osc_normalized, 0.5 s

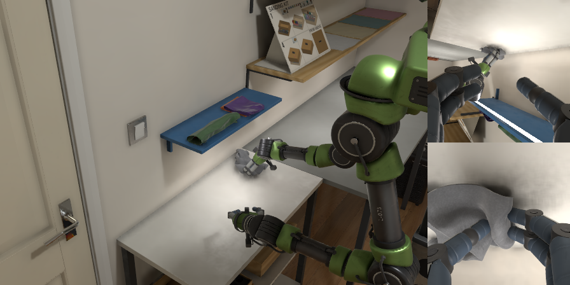R 718 -280 27, 53 0 -85, -10 99 -6, 18, tips 0 -17 145, 12 18 146, -12 17 146. L 458 111 153, 52 -73 -44, 81 59 -3, 40, tips 0 29 146, 12 -28 147, -12 -28 147. Camera -189 1071 1093, 55 -67 -50, -76 -64 1

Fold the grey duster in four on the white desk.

[0.000, 0.000, 0.000, 0.000, 0.000, 0.000, 1.00, 0.000, 0.064, -0.023, 0.000, -0.047, -0.012, 0.000, -0.053, -0.013, 0.000, 0.000, 0.000, 0.000, 0.000, 0.000, 0.38, 0.000, 0.000, 0.000, 0.000, 0.000, 0.000, 0.000, 0.000, 0.000]
